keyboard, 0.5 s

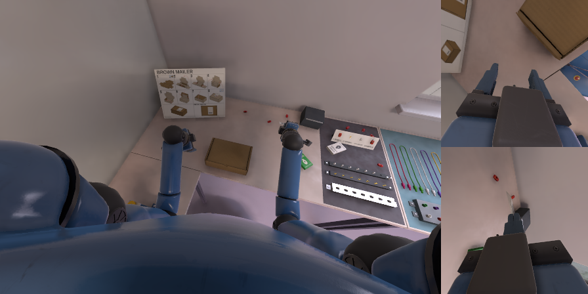R 351 639 503, 27 53 80, 17 -85 50, 0. L -151 671 417, 11 91 41, 29 37 -88, 68. Base. Camera 809, 0 86 51, 100 0 0

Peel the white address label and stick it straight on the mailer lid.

R> a112 r4 s34 q1 x1
